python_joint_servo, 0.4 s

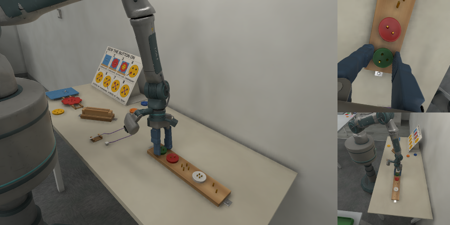R joints 38 61 104 -45 20 -72, 398 -363 33, -15 -20 -97, -97 22 11, 48. Torso joints 338. Base. Camera -160 -710 552, 77 44 -46, 53 -84 9
arm.servo_j([0.660, 1.064, 1.815, -0.792, 0.357, -1.258])
arm.gripper.move(0.048)
torso.move(0.338)
base.move(0.000, 0.000, 0.000)

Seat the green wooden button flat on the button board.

arm.servo_j([0.661, 1.052, 1.826, -0.788, 0.358, -1.269])
arm.gripper.move(0.063)
